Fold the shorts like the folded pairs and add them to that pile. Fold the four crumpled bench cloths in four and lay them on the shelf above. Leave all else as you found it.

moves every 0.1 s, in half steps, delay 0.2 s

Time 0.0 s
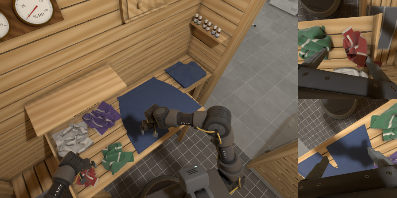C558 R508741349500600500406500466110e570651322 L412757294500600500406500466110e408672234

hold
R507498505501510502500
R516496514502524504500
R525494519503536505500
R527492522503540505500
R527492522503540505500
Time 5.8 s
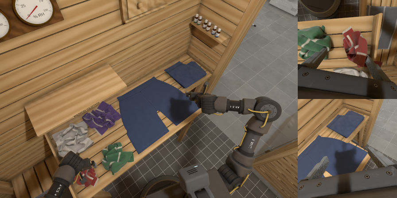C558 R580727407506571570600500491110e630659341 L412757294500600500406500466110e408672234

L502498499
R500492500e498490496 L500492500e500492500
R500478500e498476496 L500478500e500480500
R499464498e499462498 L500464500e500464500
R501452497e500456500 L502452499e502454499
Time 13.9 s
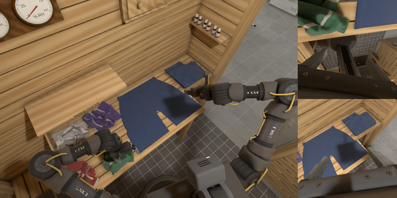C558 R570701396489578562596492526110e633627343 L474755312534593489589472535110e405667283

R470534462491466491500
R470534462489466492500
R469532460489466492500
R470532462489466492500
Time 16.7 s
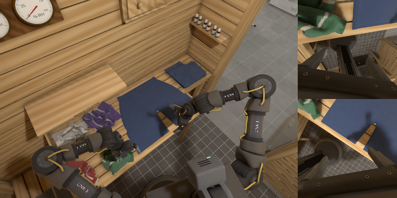C558 R544733357474597503513500599110e619641358 L477755315534593487591472532110e406667287

L503498501 B500500441
B500500434
R502500499 B500500427
B500500423
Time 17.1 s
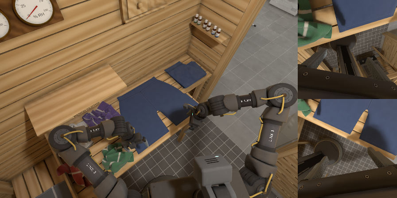C558 R563734357475597507529500596110e635641346 L490755326531593482595472517110e414667308

B500500422
L502500499 B500500421
B500500421
B500500424
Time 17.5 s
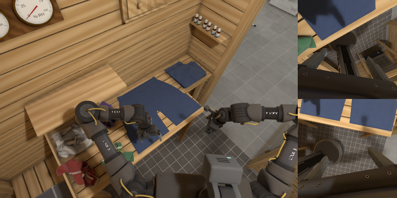C558 R590734351477597513551500586110e656641325 L511755338526593475596472494110e432667337

B500500427
B500500432
B500500440
B500500447
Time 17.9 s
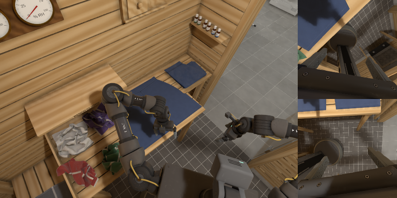C558 R613734339481596518569500573110e672641298 L533755345520593470592472473110e458667362

B500500456
B500500466
R498500501 L497500499 B500500477
B500500488
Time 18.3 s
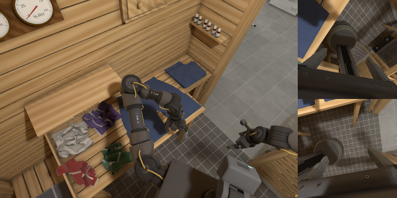C558 R627734329484596521579500561110e680641277 L549755346515593468587472459110e479667376

R496498502 L496500500 B502500496
R496498502 L496500502 B510500500
B520500501
B530500501
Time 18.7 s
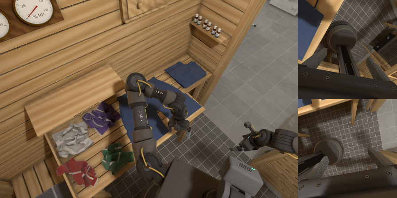C558 R629733326484596521581500559110e681641272 L552755346514593467585472456110e484667379

B540500501
B549500500
R502502504 B556500500
B561500500
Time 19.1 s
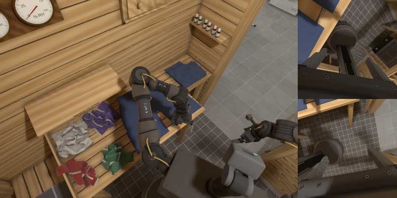C558 R636733339484596521581500559110e687641283 L559755359514593467586472456110e490667390

B565500501
B567500501
B568500500
B567500500
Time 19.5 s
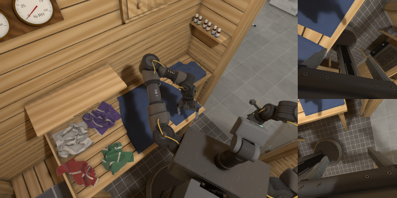C558 R649733363484597521581500559110e699641306 L571755383514593467586472457110e502667413

B564500500
B560500500
B553500500
B546500501
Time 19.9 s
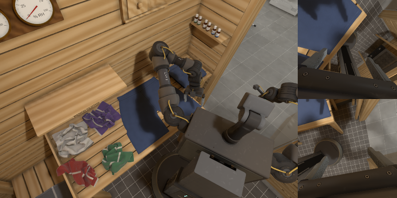C558 R663734389484597521581500559110e713641331 L585755408514593467586472457110e516667438

B537500501
B528500500
B517500500
B507500500
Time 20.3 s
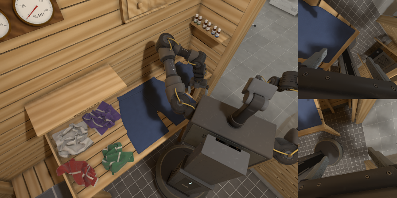C558 R672734405484597521581501559110e723641349 L594755425514593467586472457110e526667456

B501500504
B500500510
B500500518
B500500525
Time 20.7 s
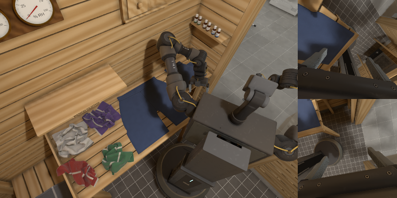C558 R673733408484596521580500560110e725641354 L595755427514593467586472457110e528667459

L499502503 B500500532
R498500501 B500500538
R497498499 B500500545
B500500550
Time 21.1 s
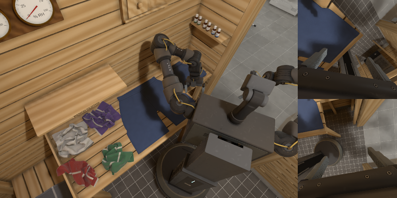C558 R666734414482597519575500566110e723641363 L587755427517593468589472464110e518667454

L498500501 B500500556
R498500501 L498500501 B500500562
B500500567
B500500571
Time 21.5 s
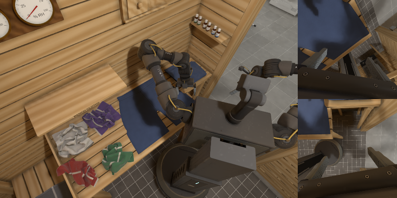C558 R650733424480596516564500577110e715641381 L570755424522593472594472479110e500667441

B500500575
B500500577
R500500500 B500500581
L499500498500498500500 B500500583
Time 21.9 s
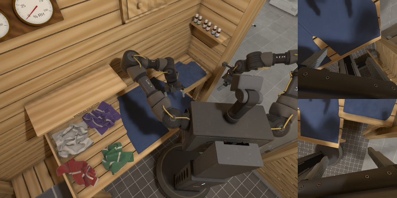C558 R627733434477597512546500589110e700641405 L549755416527593477596472500110e477667419

B500500584
B500500583
B500500584
R502500499500498500500 B500500584
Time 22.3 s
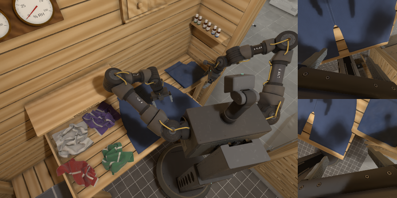C558 R598733438474597505522500598110e677641429 L527755402532593485593472524110e457667386

B500500584
B500500581
B500500578
B500500576
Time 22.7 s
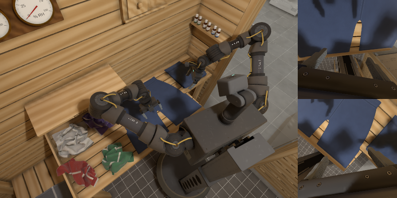C558 R570734435474597499496500600110e648641446 L510755382535593493584472547110e446667349

B500500572
B500500568
B500500563
B500500558
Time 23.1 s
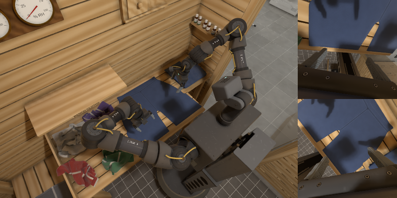C558 R546734427475597493474500597110e619641455 L499755362536593501571472564110e444667315

Re500492496 B500500553
L501498502 B500500547
B500500540
R503500501 L501500502500502500500 B500500533
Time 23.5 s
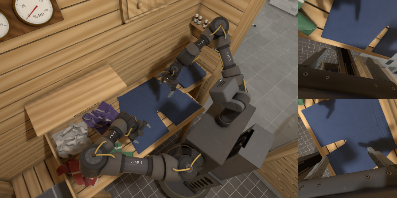C558 R529733417477597489458500591110e595640456 L494755345535593507559472575110e448667288

R504500503500502500500 B500500527
B500500520
B500500513
R501500502 L501500502
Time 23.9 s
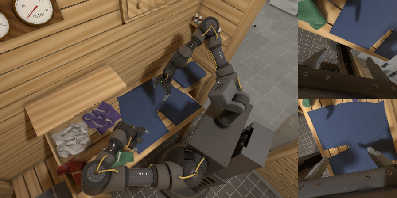C558 R521733410478597487450500587110e581640455 L493755335534593511552472580110e452667273

hold
hold
R495524507498510505497 L495508503504510507497 B500500500
R487548513498520510500 L488518504508522516495
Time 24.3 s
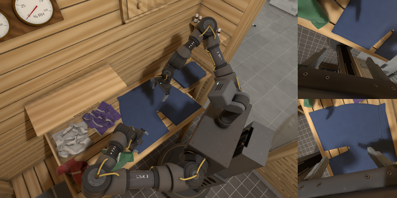C558 R519733409478597486449500586110e578640455 L493755334534593511551472581110e454667270

R482562518497526513495 L486524507510528520500
R481560521497528513495 L485524510509528522497
R483556520497528513500 L487522509509528522500
R483554520497528513497e481538512 L487522506511528521497
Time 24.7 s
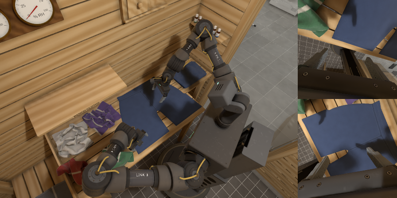C558 R517743412470595489461499592102e576645458 L491758335526596512565474572102e453668272

R481554521497526513500e481542512 L487522506511528521500
R479550521499526512497 L487520506510528520497
R479548524499528512500 L487520506508528521500
R479546526497528513500 L488518508509528522500
